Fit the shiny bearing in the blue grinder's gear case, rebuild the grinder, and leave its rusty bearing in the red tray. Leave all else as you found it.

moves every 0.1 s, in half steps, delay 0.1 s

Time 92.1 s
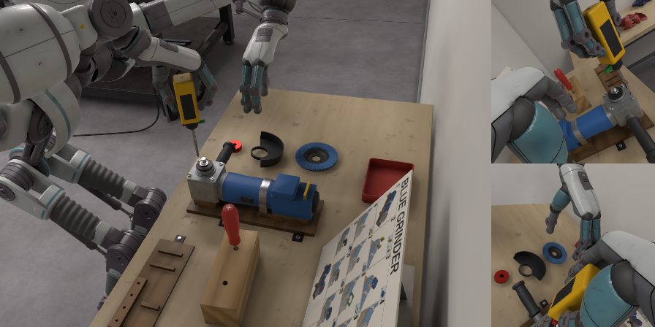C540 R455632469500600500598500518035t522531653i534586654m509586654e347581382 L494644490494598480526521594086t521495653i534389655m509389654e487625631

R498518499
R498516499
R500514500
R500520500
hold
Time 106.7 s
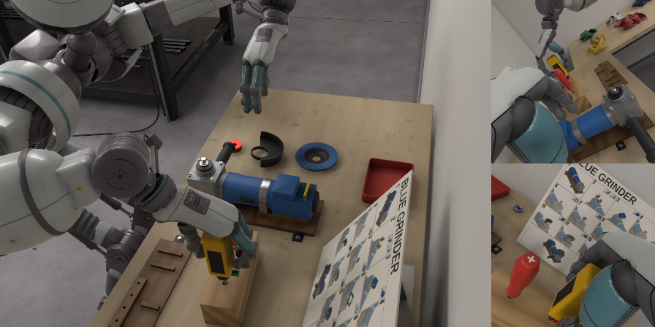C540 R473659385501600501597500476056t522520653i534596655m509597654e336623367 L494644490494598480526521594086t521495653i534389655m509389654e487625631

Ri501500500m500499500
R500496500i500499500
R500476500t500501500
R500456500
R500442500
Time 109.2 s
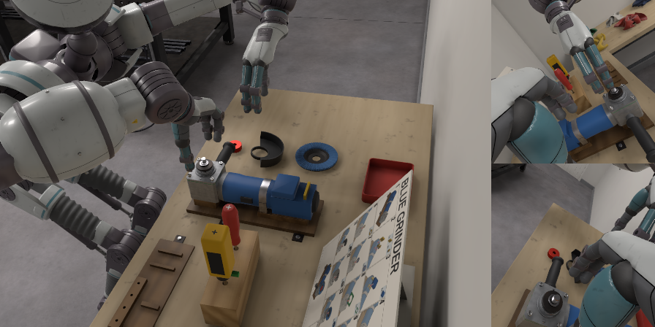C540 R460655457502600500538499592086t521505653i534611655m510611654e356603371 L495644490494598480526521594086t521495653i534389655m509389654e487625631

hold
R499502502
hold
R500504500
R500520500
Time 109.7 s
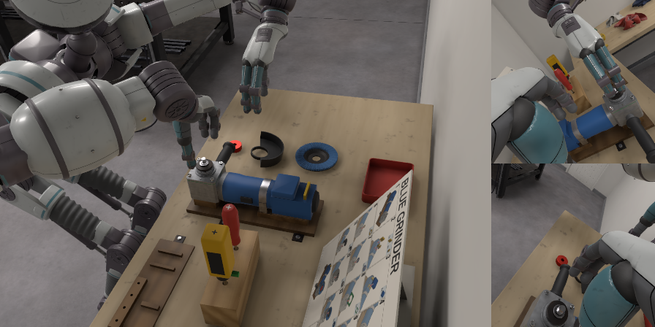C540 R460656460501600501532499595086t521505653i534611655m510611654e360602372 L494644490494598480526521594086t521495653i534389655m509389654e487625631

R500536500
R501546498
R501550498
R498548499
R500544500
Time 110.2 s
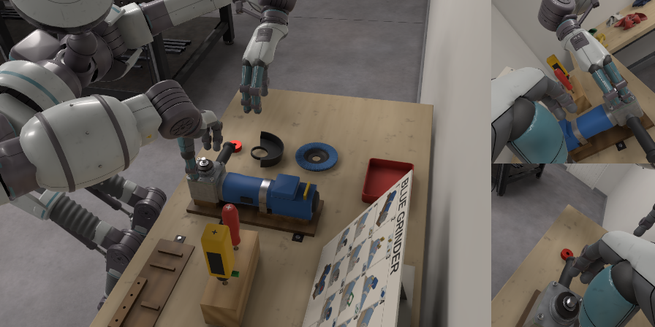C540 R460667460501600501532499595086t521505653i534611655m509611654e361605371 L494644490494598480526521594086t521495653i534389655m509389654e487625631

R500536500
R500524500
R500512500
hold
hold
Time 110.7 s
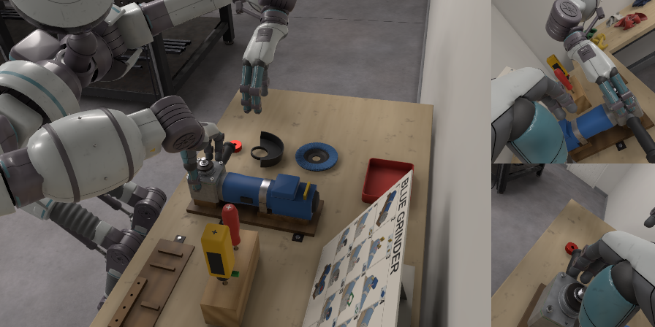C540 R460674460501600501532499595086t521505653i534611655m509611654e362607371 L494644490494598480526521594086t521495653i534389655m509389654e487625631

Rt500502500i500499500m500498500
Rt500506500i500495500m500495500
Rt500509500i500492500m500491500
Rt500511500i500489500m500489500
Rt500511500i500489500m500489500
Rt500506500i500498500m499497500
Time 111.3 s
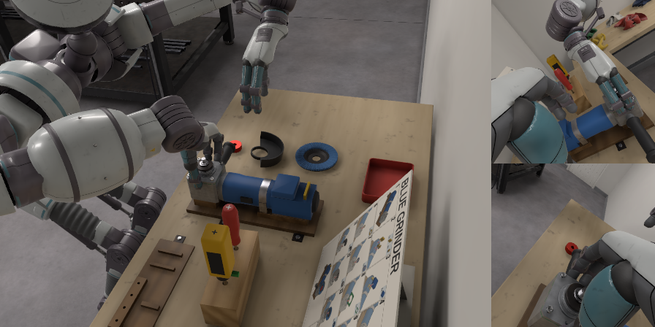C540 R460674460501600501532499595070t521512653i534603655m510603655e362607371 L494644490494598480526521594086t521495653i534389655m509389654e487625631

Rt501525497i499490499m499490497
Rt503542492i498482498m499482495
Rt504546489i498479497m499479494
Rt504548488i498475496m499475494
hold
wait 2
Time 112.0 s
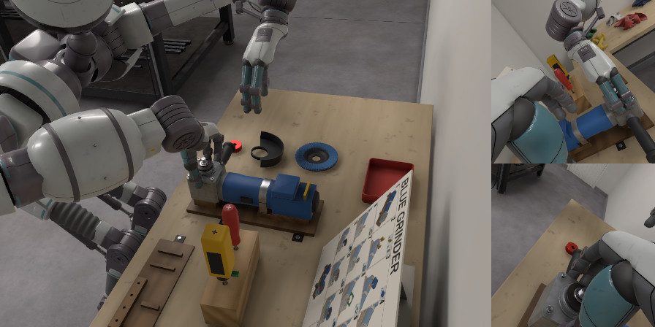C540 R460674460501600501532499595067t521515653i533602655m509602654e362607371 L494644490494598480526521594086t521495653i534389655m509389654e487625631

R500496500
R500494500
R500490500
R500488500
R500486500503500499500
R500484500
hold
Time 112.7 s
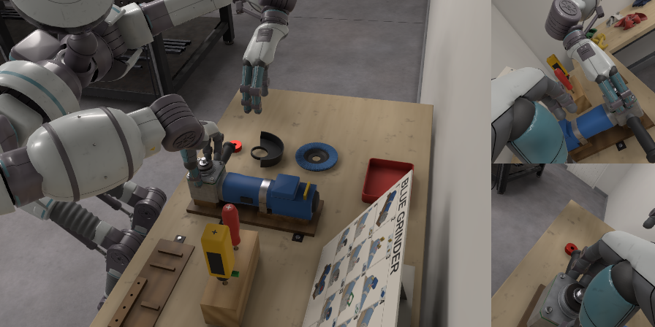C540 R460673460501600502532498595067t521515653i533602655m509602654e361607371 L495644490494598480526521594086t521495653i534389655m509389654e487625631

Rt503546488m500476494
hold
hold
R499490502
R499486502
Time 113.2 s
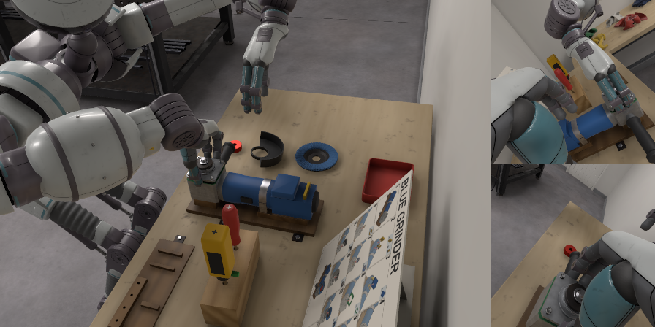C540 R460672460501600502532498595067t521514653i534602655m510602654e361607371 L495644490494598480526521594086t521495653i534389655m509389654e487625631

R499486502499500502500
R500486500t504545489i498477497m499477495
R500484500
R500484500498500499500
hold
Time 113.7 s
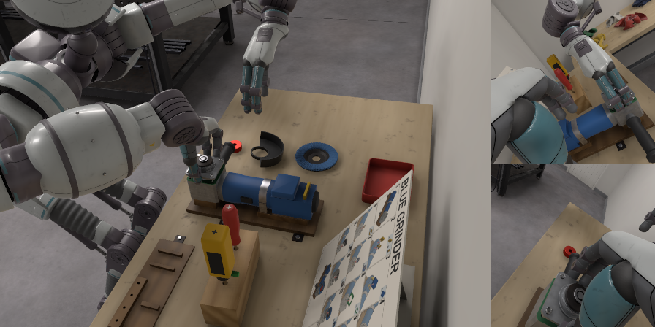C540 R460670460500600502532498595067t521515653i534602655m510602655e362606371 L495644490494598480526521594086t521495653i534389655m509389654e487625631

R499492502
Rt503544490
hold
Rt503543490
R500498500i498478497
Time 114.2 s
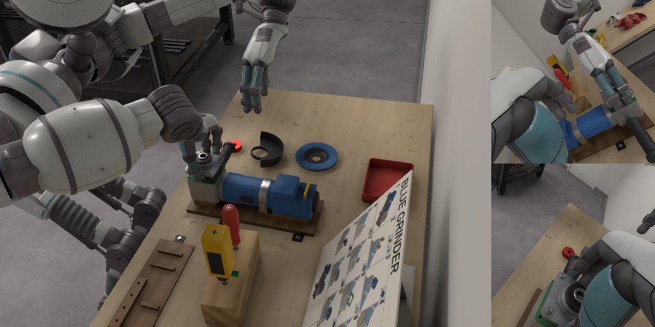C540 R460668460501600501532499595067t521514653i533602655m510602655e361605371 L495644490494598480526521594086t521495653i534389655m509389654e487625631

R498490499499500497500
R498478499
R498464499501500498500
R500454500 L491502492501494498500t500498500i500503500m500503500
R502452501 L474508478504482498500t500494500i500506500m500507500
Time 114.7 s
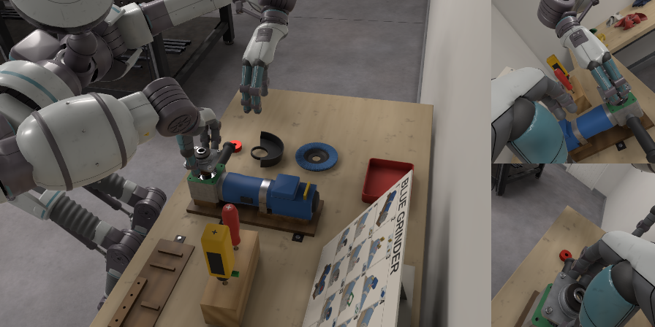C540 R460663460502600501532498595067t521514653i533602655m510602655e360605371 L494644490494598480525521595086t521495653i534389655m509389654e487625631

R492460490 L454514464508468498500t500491500i500509500m500510500
R475480465 L440518452510458499500t500489500i500511500m500511500e490420479
R461494442 L431520444510452499500t500490500i500511500m500511500
R451500428 L429520440510450499500t500490500i500511500m500511500
R448500422 L429522440510450499500t500491500i500505500m500505500e493418422
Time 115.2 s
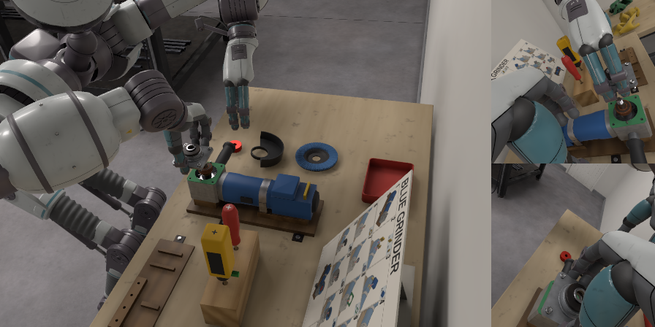C540 R454656451502600502532498595067t521514653i533602655m510602655e353608370 L481649478500599487491513599059t521483653i534403655m509403655e485609626

R446500418 L429522440512448500500t500498500i500505500m500504500e502440401
R445500415 L428524437511444502500t500498500e506456380
R451500421 L437520443511450502500i500502500e509476382
R460500436 L449514453508462503500t501487498i500506499m500507498e503482400
R477498466 L470508473504478500500t500498500i500501500m500501500
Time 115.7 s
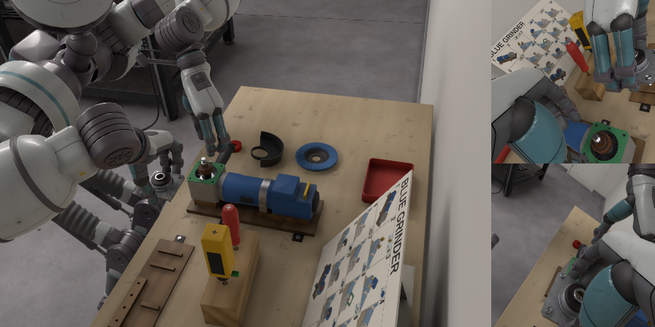C540 R440656429503600502532497595067t521514653i533602655m510602655e334630366 L463655462501600498447502585047t522477653i534409655m509409655e486595599

Li500499500m500499500
R501498503497500501500
L502500504
L500502500500500500500
hold
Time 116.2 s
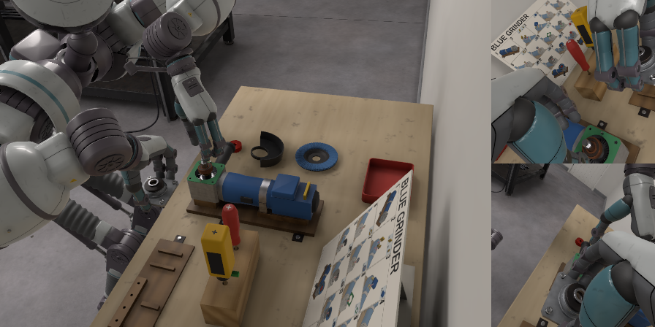C540 R438656427502600501532498595067t521514653i533602655m510602655e331635367 L461655461501600499442501581045t521475653i534409655m509409654e485593591

R500498500
hold
hold
R502498501
R502498501
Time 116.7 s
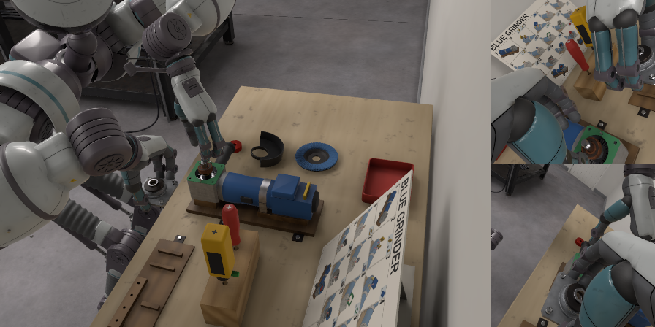C540 R438656427502600501532498595067t521514653i533602655m510602655e331635366 L460656460501600499442501581045t521475653i534409655m509409654e485593591

hold
hold
L498518499
L497540498
L497552498
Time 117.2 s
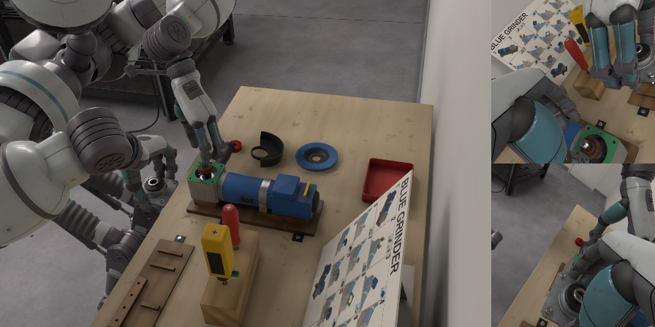C540 R438656427502600501532498595067t521514653i533602655m510602655e331634366 L460658460501600499442501581045t521475653i534409655m509409654e486593591

L498552499
L497542501e507518493
L497532501e503508495
L498516499e503504499
L500506500
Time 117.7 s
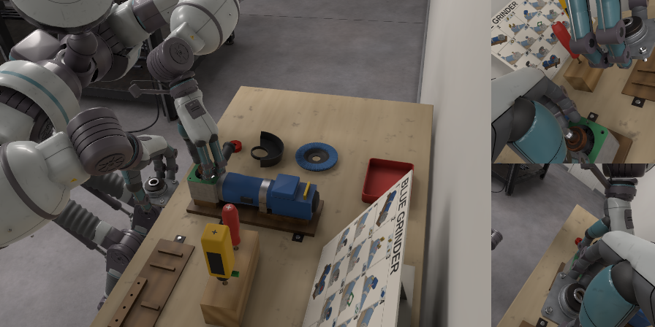C540 R438656427502600501532498595067t521514653i533602655m510602655e331634366 L460670460501600499442501581045t521475653i534409655m509409654e488599589

hold
Lt500498500i500502500m500501500
Lt500494500i500505500m500505500
hold
Lt500495500i500505500m500505500
Lt500495500i500505500m500505500
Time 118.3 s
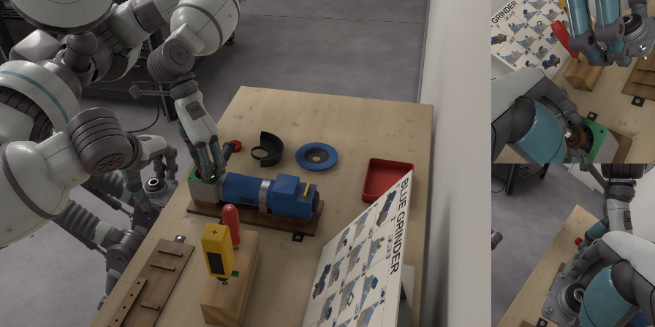C540 R438656427502600501532498595067t521514653i533602655m510602655e331634366 L460670460501600499442501581036t522470653i534413655m509413654e488599588

Lt500496500i500505500m500505500
Lt500495500i500505500m500505500
Lt500501500i500502500m500501500
Lt501484496i499507498m500507498
Lt503467488i498515495m499514494
Lt505454480i497522492m499521490
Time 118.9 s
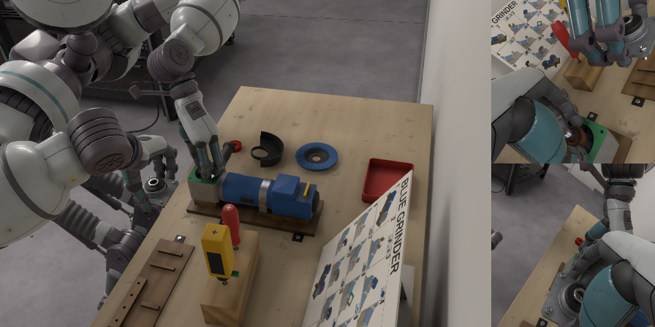C540 R438656427502600501532498595067t521514653i533602655m510602655e331634366 L460670460501600499442501581028t522467654i534419655m509418655e488599588

Lt505456481m499520491
Li497522492m499521491
hold
hold
L501490498
L501482498
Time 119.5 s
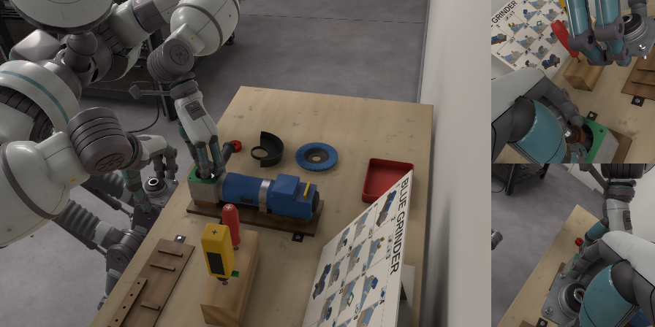C540 R438656427502600501532498595067t521514653i533602655m510602655e331634366 L460670460501600499442501581023t522463653i535420654m508419654e488599589

L501476498
L501470498
L501462498
L501446498
L501438498e487470509
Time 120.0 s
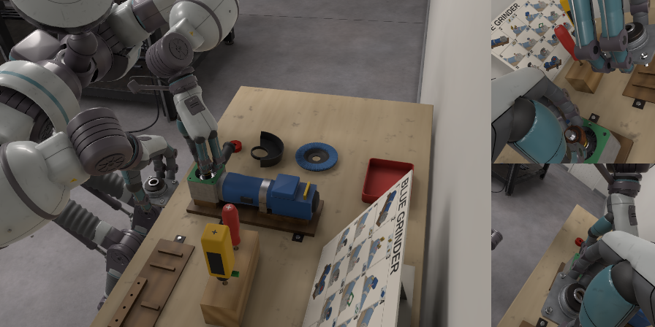C540 R438656427502600501532498595067t521514653i533602655m510602655e331634366 L460665460501600499442501581023t522464653i535420654m508419654e487598589

L500444500e487472509
L500468500e492484505
L500494500e497494501
hold
hold
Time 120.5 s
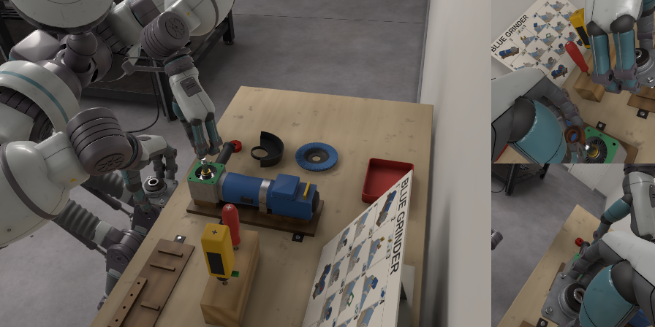C540 R438656427502600501532498595067t521514653i533602655m510602655e331634366 L460655460501600499442501581023t522463653i535420654m508419654e485592590

hold
L529506502500496500500
L563512502500494500500
L590516503500492500500e511526524
L602518504500492500500e509526523
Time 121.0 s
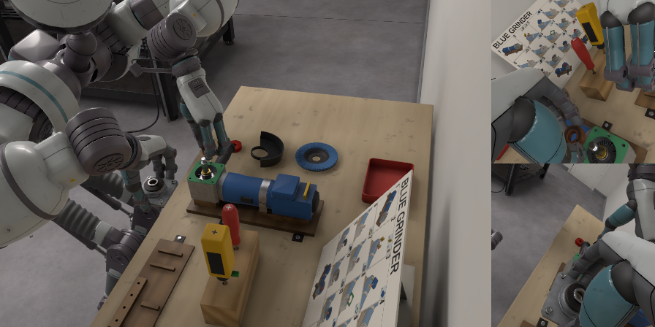C540 R438656427502600501532498595067t521514653i533602655m510602655e331634366 L466656460501600499440501580023t522463653i535420654m508419654e486595592

L606518501498490499500e510528518
L605518503498490499500e510530514
L605518503500490500500e509524513
L607518504500490500500e507522507
L608520503498490499500e509528504
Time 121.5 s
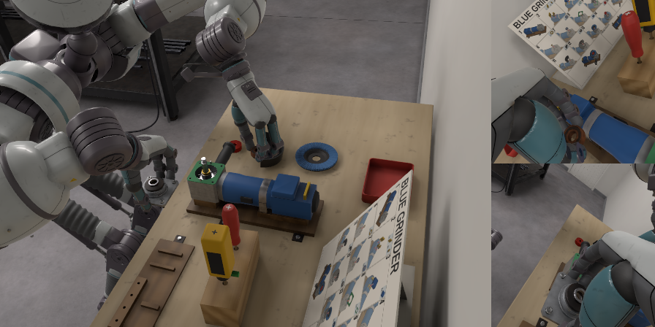C540 R438656427502600501532498595067t521514653i533602655m510602655e331634366 L495661461500600499433501574023t522463653i535420654m508419654e489602597

L608518503499490497500e509526501
L607518504499490497500e507520497
L605518503499490497500e507522493
L606518501499490497500e508524488
L606518501498490499500e509524479
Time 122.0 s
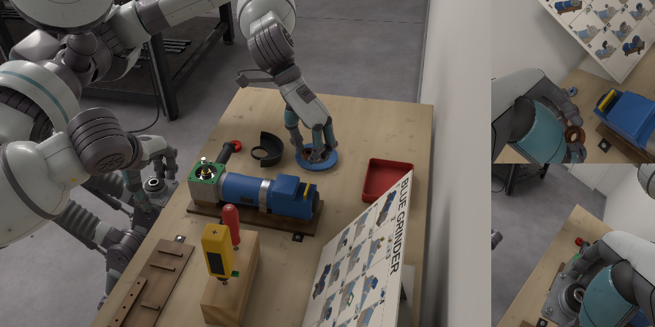C540 R438656427502600501532498595067t521514653i533602655m510602655e331634366 L524666463500600499426501568023t522463653i535420654m508419654e491609596

L606518501498490499500e508524477
L606516501499490497500t503458482i496522492m499522490e507526474
L606518501499490497500e508528465
L604516500499490497500e505522463
L592516502499492497500e505520463
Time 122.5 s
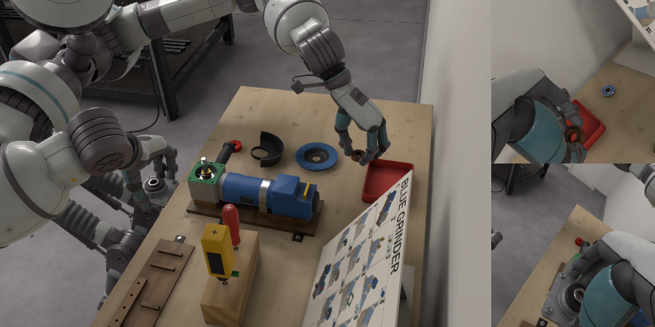C540 R438656427502600501532498595067t521514653i533602655m510602655e331634366 L553671464500600499420501561023t522463653i535420654m508419654e493616589

L573510502499494497500e503520469
L540504500499496497500e502510478
L513502499
hold
hold
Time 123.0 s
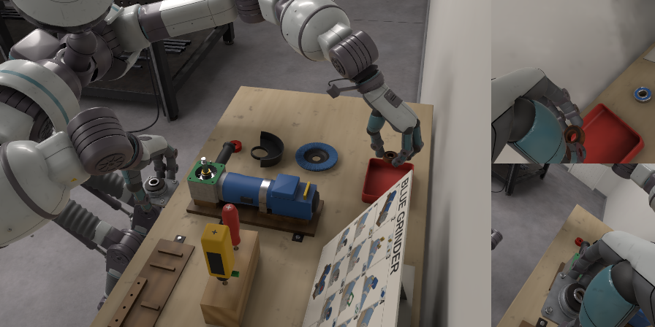C540 R439656427502600501532498595067t521514653i533602655m510602655e331634367 L569674465501600499418501557023t522463653i535420654m507419654e494620582

hold
L499516497
L498536496
L498552496
L498556496e505524496
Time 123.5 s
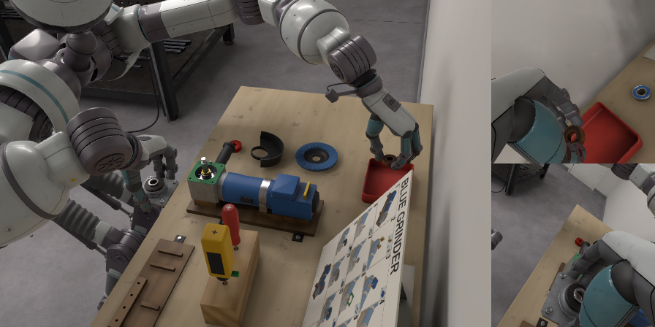C540 R438656427502600501532498595067t521514653i533602655m510602655e331634367 L569678464501600499418502557023t522463653i535420654m507419654e494622582

L498552499e504518498
L498542499
L499530502
L500522500t502468488i497517494m500517492
Rt503544490i499478497m498477494 Lt500489497i499506499m500506498
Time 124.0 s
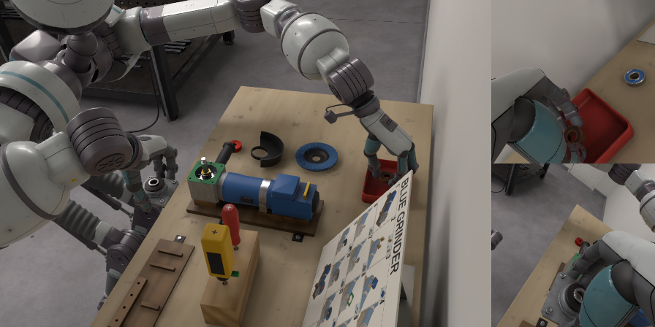C540 R438656427502600501532498595067t521514653i533602655m510602655e331634366 L569691464501600499418501557023t522463653i535420654m507419654e495627582

L500502500t500501500i500499500m500500501
Lm500499500
Li500499500
Lt500500499i500499500m500499499
Lt500502500i500497500m500497500
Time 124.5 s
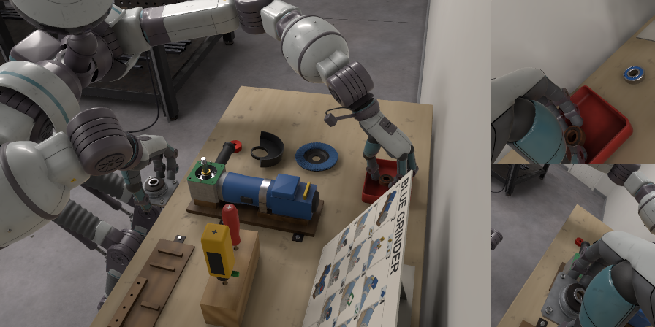C540 R438656427502600501532498595067t521514653i534602655m508602655e331634366 L569692464501600499418502557028t522466653i535418654m507417655e495628582

Lt500503500i500496500m500496500
L500496500t500503500
L500482500t500503500i499499500m501499500
L500464500t500501500m501501500
L500452500m501502500e497474498
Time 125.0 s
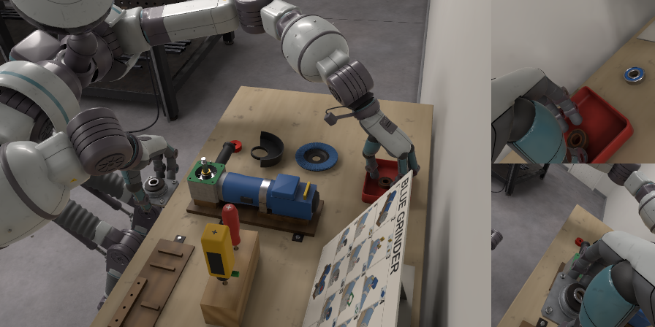C540 R438656427502600501532498595067t521514653i534602655m508602655e331634366 L569691464501600499418502557035t521469653i535414655m507413655e495628582

L500448500m501501500e496474500
L500452500e497478498
L500460500e497480498
L500474500
hold
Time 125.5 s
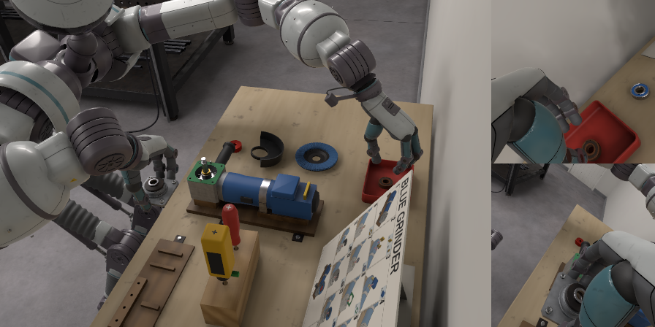C540 R438656427502600501532498595067t521514653i534602655m508602655e331634366 L569678464501600499418502557034t521469653i534415654m509415655e494622582

hold
hold
Lt500501501i500498501m500501499
Lt500510503i498487503m499511493
Lt500526502i494472502m498526473
Lt500535500i490464499m499528454
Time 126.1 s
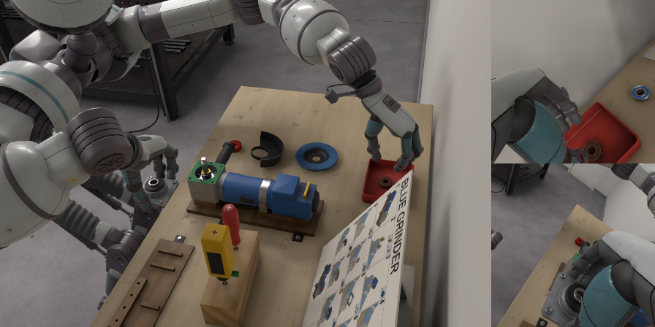C540 R438656427502600501532498595067t521514653i534602655m508602655e331634366 L569677464501600499418502557037t521472654i534411656m509417653e494621582

Lt500534497i492470496m501516452
Lt500522496i493482495m502506466
Lm500501485
Lm500502493
hold
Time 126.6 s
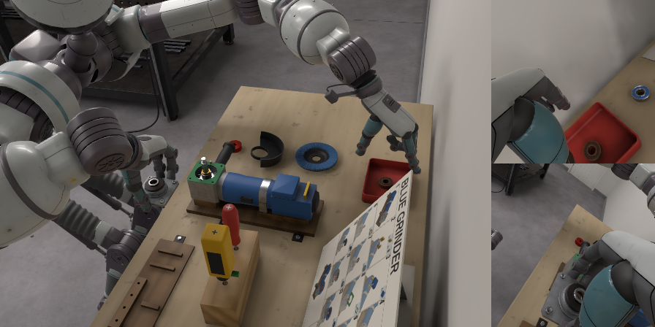C540 R438656427502600501532498595067t521514653i534602655m508602655e331634366 L569677464501600499418502557082t521512652i522375654m508445596e494621582

L499500494t500494501i499502500
L496502473500504500500t500490501i499506500
L494502446500508500500t500487501i499508500
L494504417498512499500t500488501i500507499e494514427
L489506398497516498500t500489500e491516411
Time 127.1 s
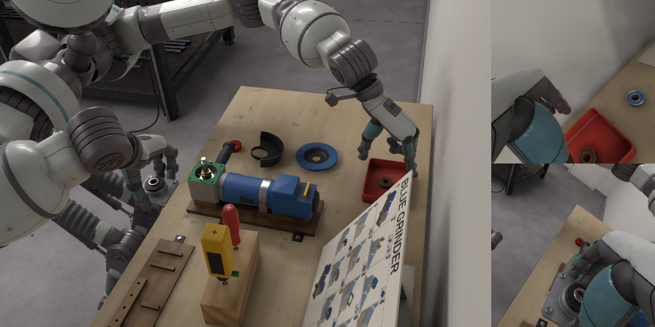C540 R438656427502600501532498595067t521514653i534602655m508602655e331634366 L568677458501600499419501559069t521504653i521383656m508446593e494622577

L488512393498518496500t500489500i500505499e485522405
L489520398498518496500t500490498i500507499e481532407
L492534431t501489492i500509496e487528432
L497542467t502488485i501511491
L500530493498500499500t502489482i502510486
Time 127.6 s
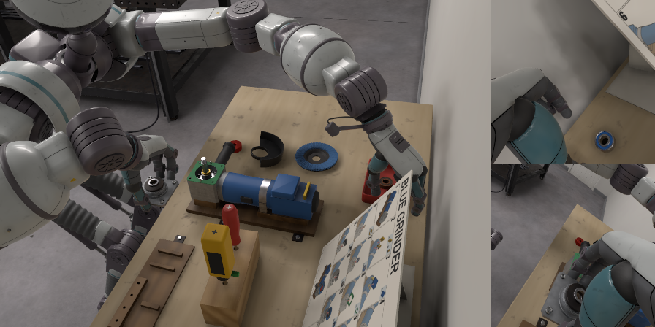C540 R438656427502600501532498595067t521514653i534602655m508602655e331634366 L566682433502600498428503570046t522487651i521395654m508446593e490629553

Li503509484
L502500501t501496493i503508489
Lt500496498i501504495
Li500501500
Lt501490498i501508498m501500497
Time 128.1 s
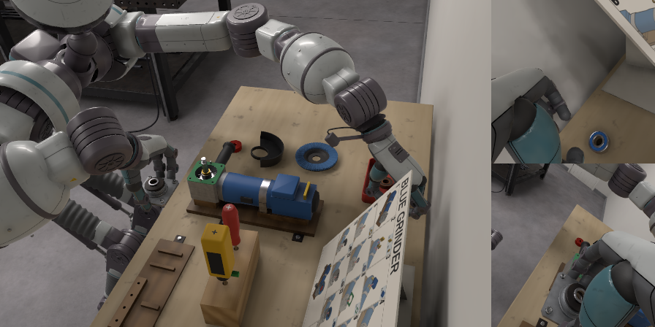C540 R438656427502600501532498595067t521514653i534602655m508602655e331634366 L566686432503600497428504570026t524475633i525409635m508446593e490631552

Lt500501500i500501500m501500500
Lt500501501m500500501
Rt502544489i499477497m500477494 Lt500504501
Li500499500
hold
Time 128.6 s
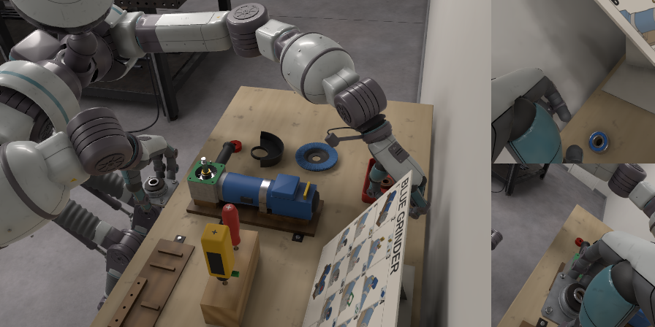C540 R438656427502600501532498595067t521514653i534602655m509602655e331634366 L566686432503600497428504570023t524472633i525411635m508446593e490631552

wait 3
Rt504543490i498479497
hold
hold
L492514495
L484528488
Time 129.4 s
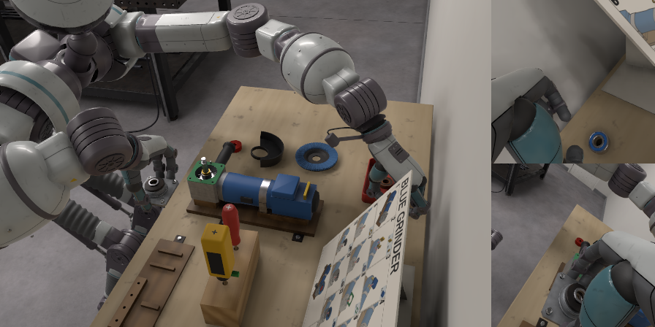C540 R438656427502600501532498595067t520514653i534602655m509602655e331634366 L566686431503600497428504570024t524473633i525411635m508446593e490631552

L481540485
L483542486
L488542492
L495536497
L500526500e500510500
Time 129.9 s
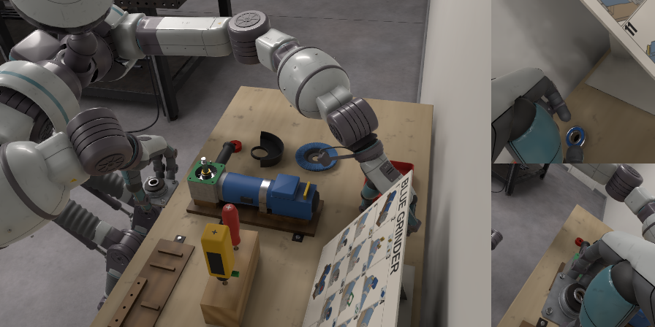C540 R438656427502600501532498595067t520514653i534602655m509602655e331634366 L562697428503600497428504570024t524473633i525411635m508446593e490636551

L500520500e499502497
hold
hold
hold
L500502500t500497500i500503500
Rt505543490i498478497 Lt500495500i501505500
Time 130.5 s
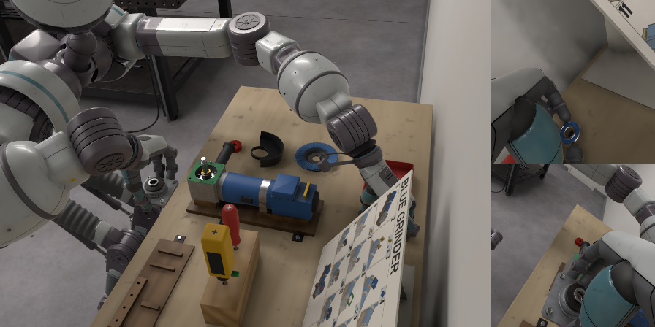C540 R438656427502600501532498595067t520514653i534602655m509602655e331634366 L562700428503600497428504570024t524473633i525411635m508446593e490637550

hold
Li501505500
Li500505500
Lt500501500i500502499m500500499
Lt501495498i501506497m500500497
Lt501489496i502510495m500501496
